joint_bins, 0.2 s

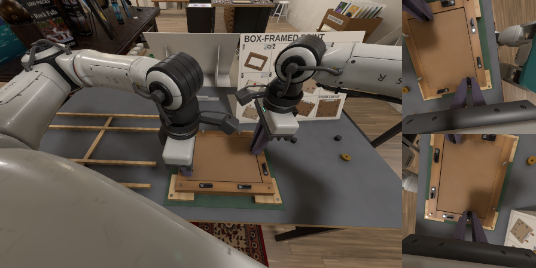R joints 104 12 -101 91 -77 82 -40, 440 -3 53, 1 0 -100, 90 44 1, 14. L joints 86 44 -78 137 -86 98 24, 291 147 52, 0 0 -100, -93 -36 0, 14. Torso joints 306. Base. Camera 139 34 421, 58 28 -77, 44 -90 0

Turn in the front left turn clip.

130 128 130 128 130 130 129 29 132 123 131 127 133 130 133 29 128 128 128 128
